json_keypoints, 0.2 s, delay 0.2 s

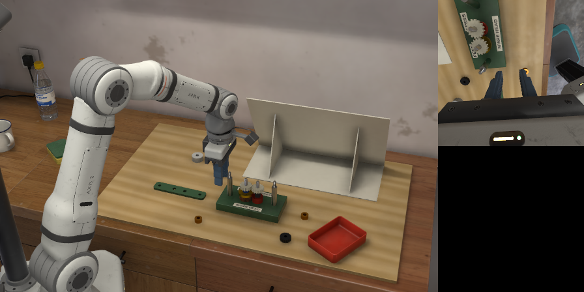R 455 283 146, -1 1 -100, -53 -85 0, 30. Base. Camera 230 -961 1077, 15 82 -55, 98 -19 -2
{"arm": {"points": [456.1, 282.5, 266.2, 468.5, 304.5, 146.3, 442.2, 262.2, 146.2]}, "base": [0.0, 0.0, 0.000]}

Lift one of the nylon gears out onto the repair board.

{"arm": {"points": [543.6, 293.0, 266.0, 559.6, 320.3, 146.1, 526.4, 267.0, 145.9]}}
